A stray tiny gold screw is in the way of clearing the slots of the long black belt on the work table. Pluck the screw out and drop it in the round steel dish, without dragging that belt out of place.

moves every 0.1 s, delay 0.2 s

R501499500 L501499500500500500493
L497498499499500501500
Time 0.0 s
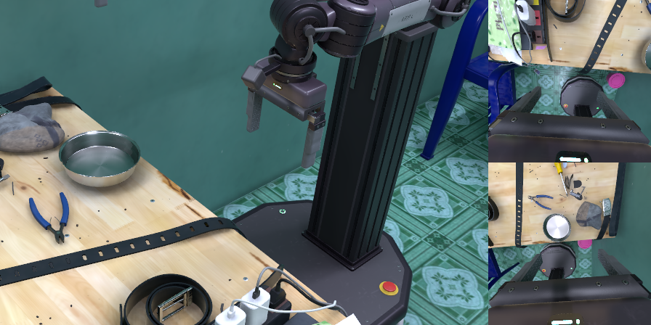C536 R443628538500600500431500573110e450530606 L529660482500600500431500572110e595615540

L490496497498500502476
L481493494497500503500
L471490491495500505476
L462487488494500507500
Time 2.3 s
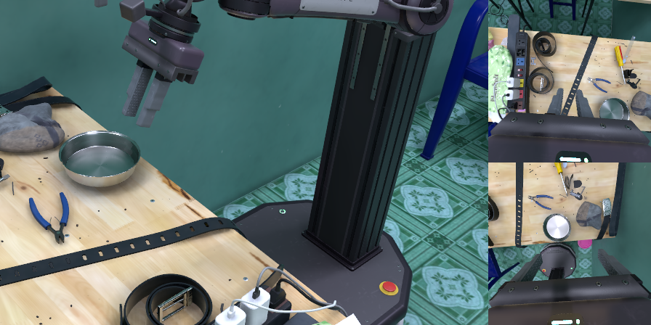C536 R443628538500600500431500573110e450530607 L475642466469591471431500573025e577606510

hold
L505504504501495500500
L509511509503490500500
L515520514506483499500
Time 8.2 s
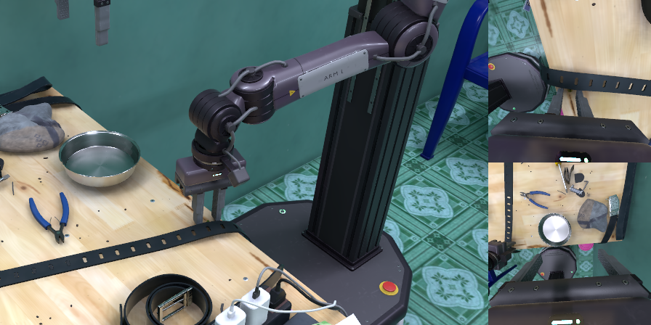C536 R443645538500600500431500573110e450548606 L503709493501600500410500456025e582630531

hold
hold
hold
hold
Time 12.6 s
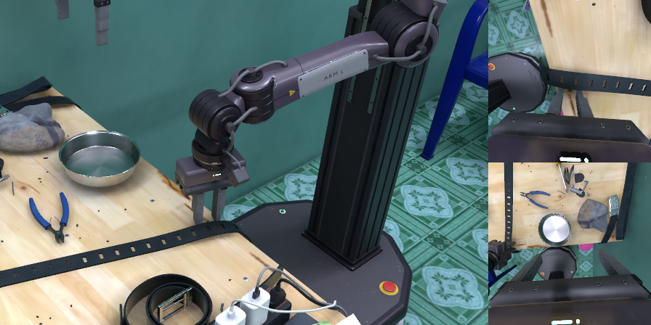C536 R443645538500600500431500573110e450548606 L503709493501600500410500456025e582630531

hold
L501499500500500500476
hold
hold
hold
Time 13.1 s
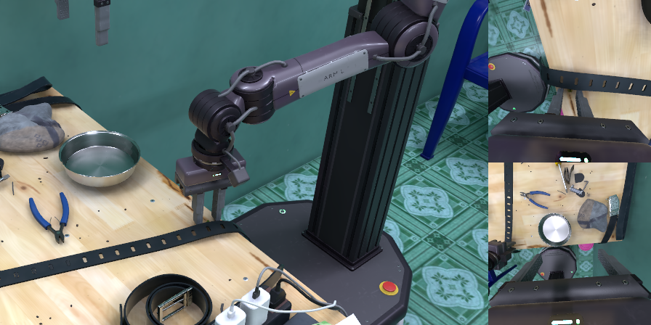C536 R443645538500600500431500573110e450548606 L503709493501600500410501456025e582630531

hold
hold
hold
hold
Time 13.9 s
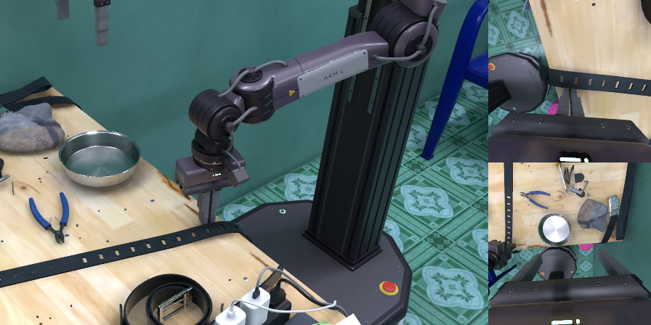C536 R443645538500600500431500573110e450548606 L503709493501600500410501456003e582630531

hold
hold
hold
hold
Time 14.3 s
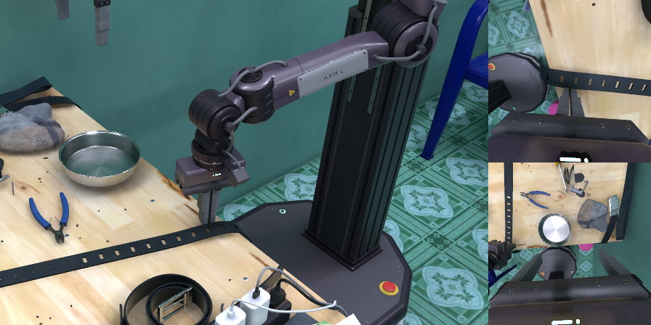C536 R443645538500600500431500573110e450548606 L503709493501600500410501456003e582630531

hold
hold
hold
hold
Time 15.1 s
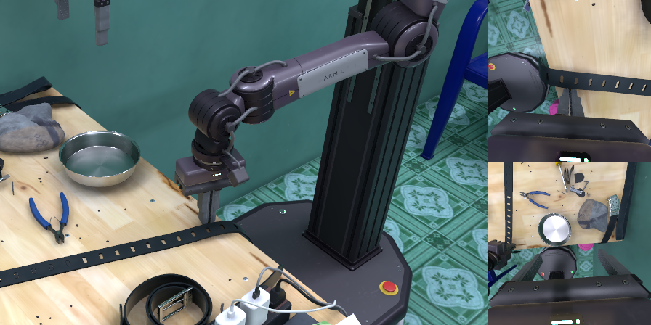C536 R443645538500600500431500573110e450548606 L503709493501600500410501456003e582630531

hold
hold
hold
hold
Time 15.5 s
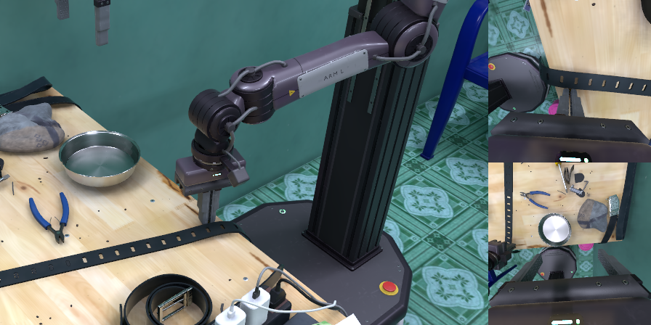C536 R443645538500600500431500573110e450548606 L503709493501600500410501456003e582630531

hold
hold
hold
hold
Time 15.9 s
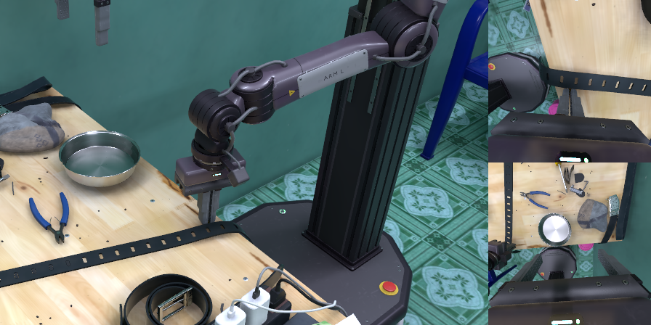C536 R443645538500600500431500573110e450548606 L503709493501600500410501456003e582630531

hold
hold
hold
hold
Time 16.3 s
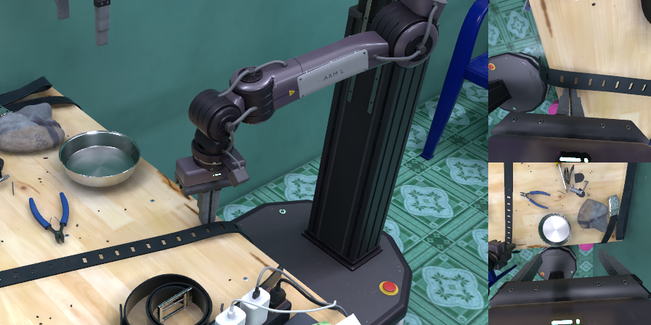C536 R443645538500600500431500573110e450548606 L503709493501600500410501456003e582630531

Le500499496
Le503500491
Le504500488
Le502499488
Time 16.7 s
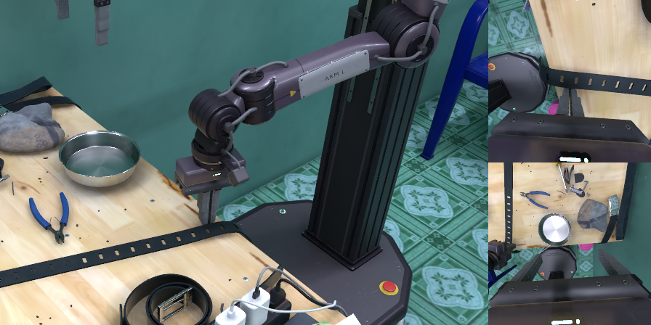C536 R443645538500600500431500573110e450548606 L503709493501600500410501456003e582630531

L501500500e501498487
Le500497486
L501500500501500501500e499497485
Le497496484
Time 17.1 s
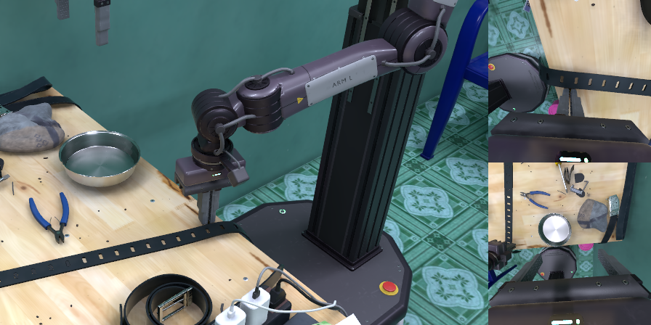C536 R443645538500600500431500573110e450548606 L503709493501600499410500456003e584630525

Le496495483
Le495494482
Le494493481
L500498504
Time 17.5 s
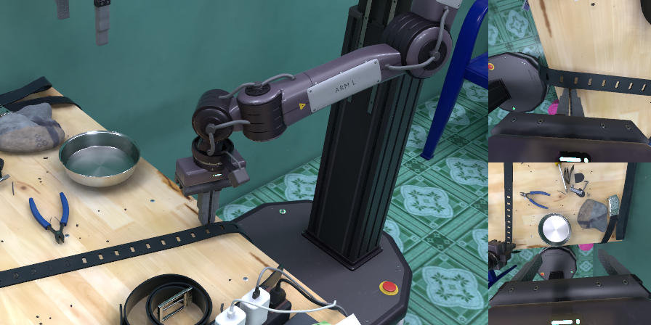C536 R443645538500600500431500573110e450548606 L503709492500600500410500456003e584629519

L498494508
L489487512500500501500e492498502
L480480514499500503500
L472475516498500506500
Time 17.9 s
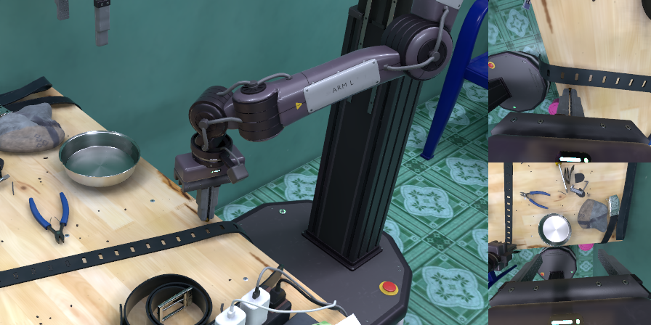C536 R443645538500600500431500573110e450548606 L503709494500600500410500456003e583627515

L466472517497500509500
L461476519496500511500
L459483521495500513500
L458490523496500513500e486493492
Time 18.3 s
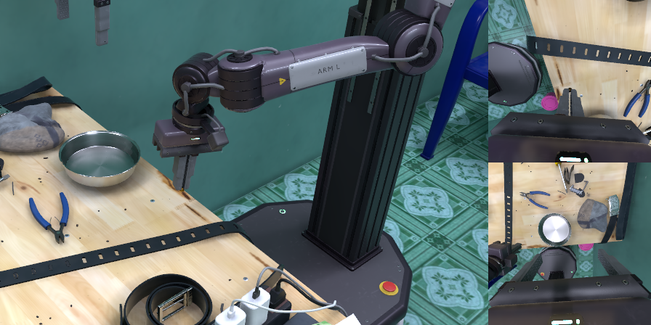C536 R443645538500600500431500573110e450548606 L491698501492600498410491456003e580627518

L457495525496500512500
L457500524496500512500
L458503524496500513500
L466511519497500510500
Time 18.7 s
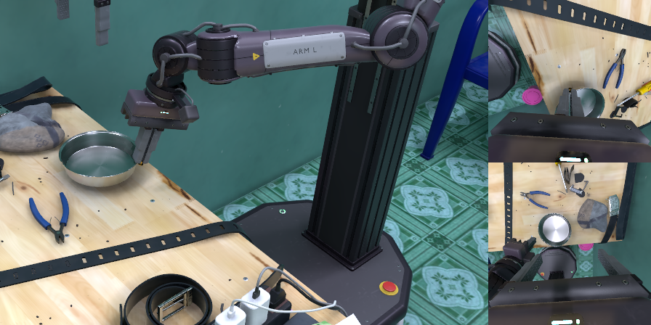C536 R443645538500600500431500573110e450548606 L469694513471595490415470457003e574624516

L477521512
L488521505e475487509
L496515501e483489503
L501508500
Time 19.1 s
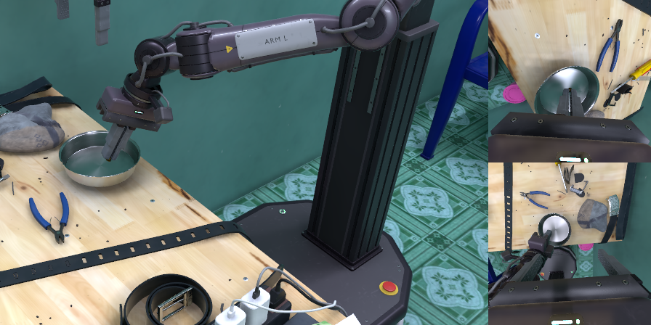C536 R443645538500600500431500573110e450548606 L456699520461591487418460459003e563620520

hold
hold
R501499501 L502500500
hold
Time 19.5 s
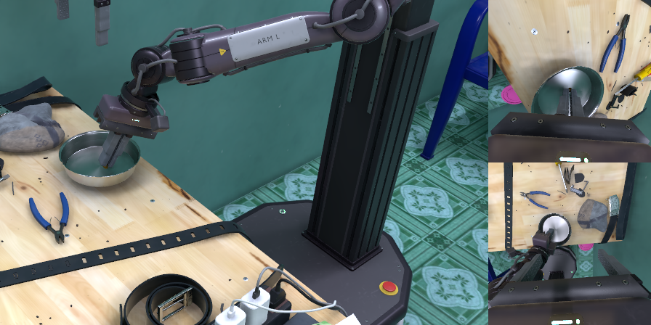C536 R443645538500600500431500573110e450548606 L454703521461591487419460459003e559618520

L501499500500500500516
L501498500
L502497500
hold
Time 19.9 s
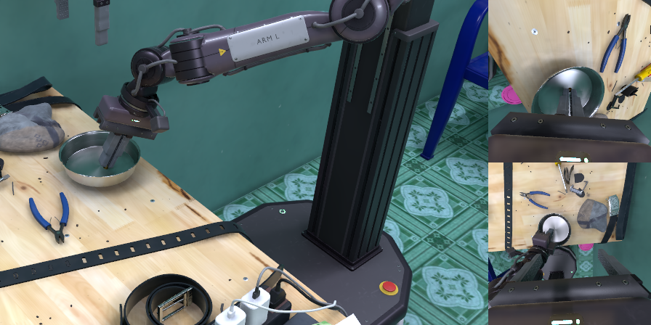C536 R442645538500600500431500573110e450548606 L454704521461591487418460459003e559617521

L502498500
L505493501
L508486502500500500520
L513477501
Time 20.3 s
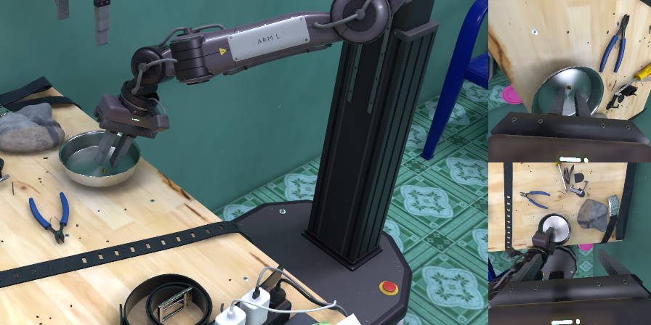C536 R442645538500600500431500573110e450548606 L454703521461591487418460459019e559618520

L518469500500500501516
L518472499
L514479499e513504493
L508488499
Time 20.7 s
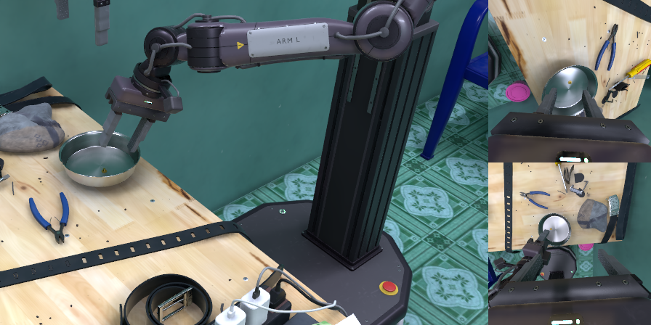C536 R443645538500600500431500573110e450548606 L461692521461591487419459459049e568622517

L504495499
hold
hold
L506501495500500498500
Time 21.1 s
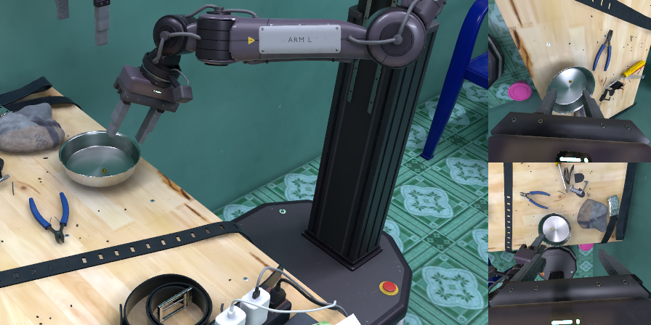C536 R442645538500600500431500573110e450548606 L463688521461591487419459459049e573624514

L513502489501500496500
L522504482502500494500
L529507475503501492500
L533508470504501490500
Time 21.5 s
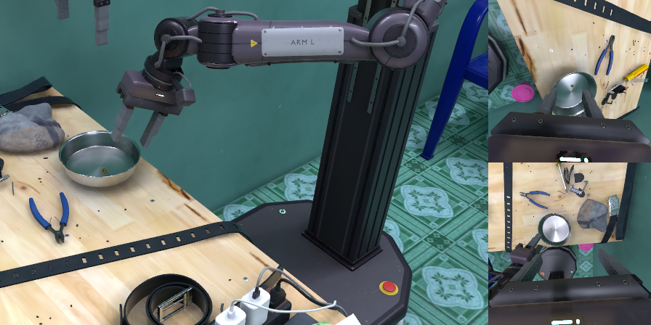C536 R442645538500600500431500573110e450548606 L467689517465593488417463458049e574624515

L536508469504500490500e505501499
L536508469503500489500
L536508467503500489500
L536507468504500489500
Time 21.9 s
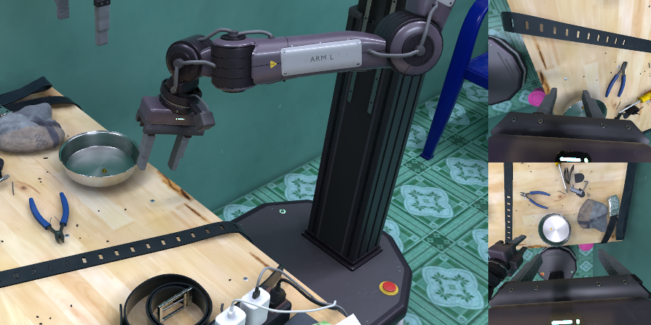C536 R443645538500600500431500573110e450548606 L481693504479598494412478457049e579626515

L537508468504500489500
L536509469503500491500
L534511469502500493500e503496486
L528519474e505495482
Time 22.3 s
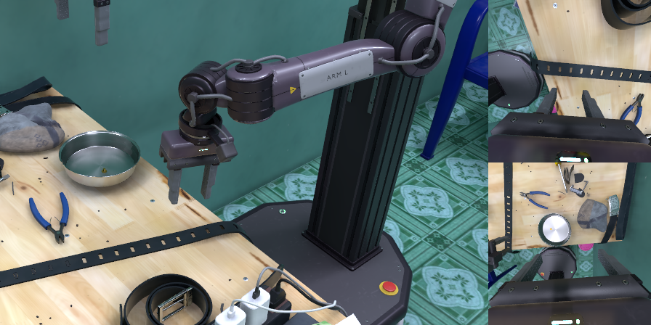C536 R442645538500600500431500573110e450548606 L495696491494600499410494457049e580626515

L520525481
L512523489
L505516496
L500508502
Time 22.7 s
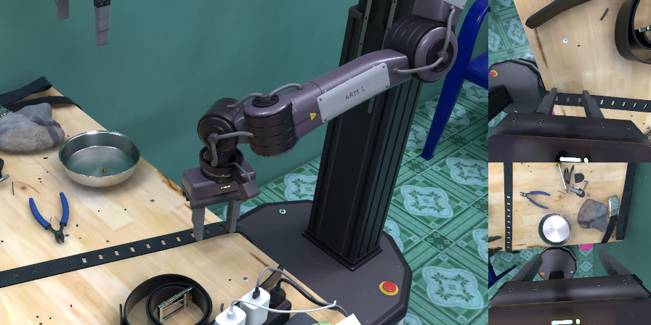C536 R443645538500600500431500573110e450548606 L507706478500600501410500457049e583625509

L499503504
L498500505
L498499506
L498499506
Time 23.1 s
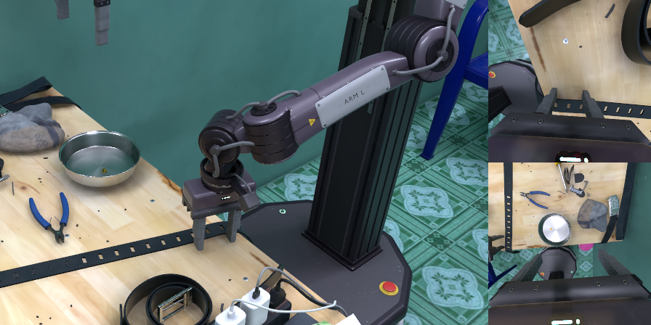C536 R443645538500600500431500573110e450548606 L507710479500600500410500457049e583624508

L499499505
L499499504
L499499503
L501498501
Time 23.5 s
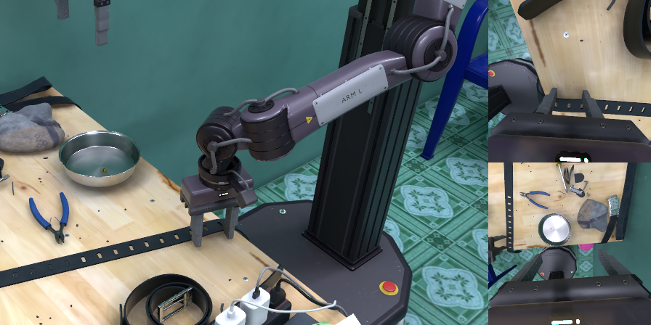C536 R443645538500600500431500573110e450548606 L506710481500600500410500457049e583625509

L503496498
L503493497
L503488496
L503478496
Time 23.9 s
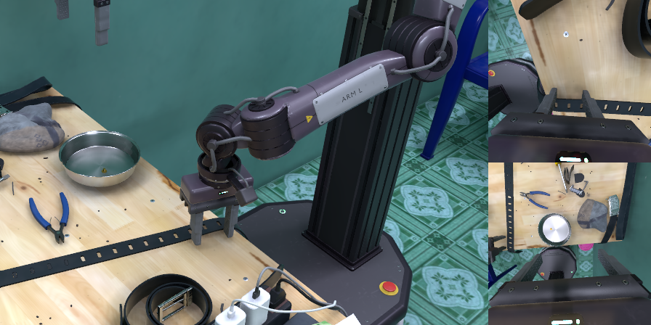C536 R443645538500600500431500573110e450548606 L506709480500600500410500457049e583625509

L503471497
L503468498
L502469498e490500508
L501475499e489499506
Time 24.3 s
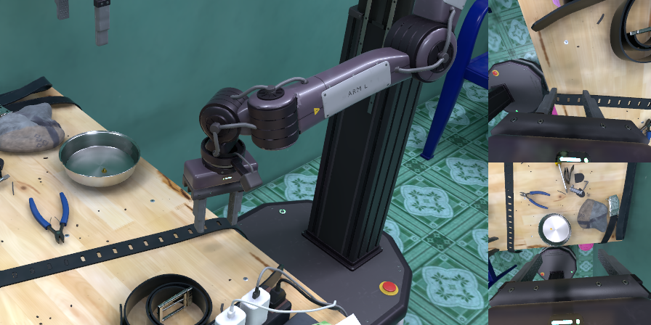C536 R443645538500600500431500573110e450548606 L507700479500600500410500457049e584626511

L501483499
L502492500
hold
hold
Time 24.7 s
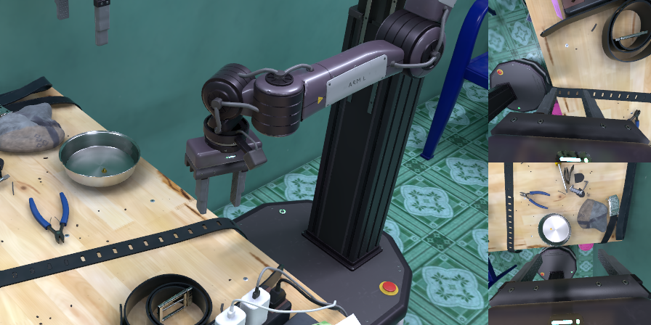C536 R442645538500600500431500573110e450548606 L507689478500600500410500457049e580627516

hold
hold
hold
hold
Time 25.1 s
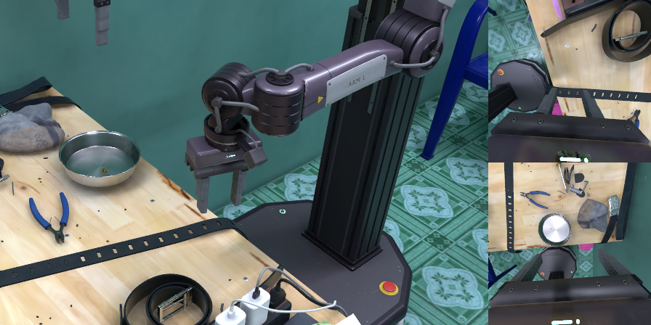C536 R443645538500600500431500573110e450548606 L507689478500600500410500457049e580627516

hold
hold
hold
hold
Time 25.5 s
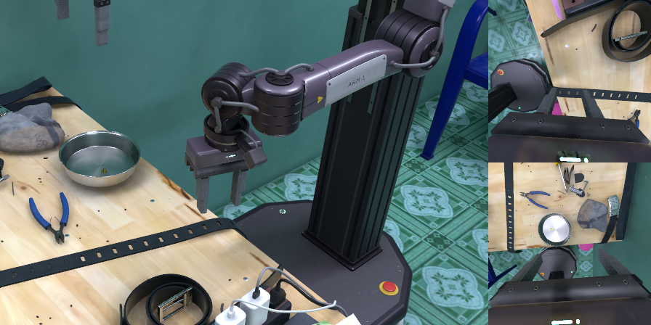C536 R443645538500600500431500573110e450548606 L507689478500600500410500457049e580627516

done
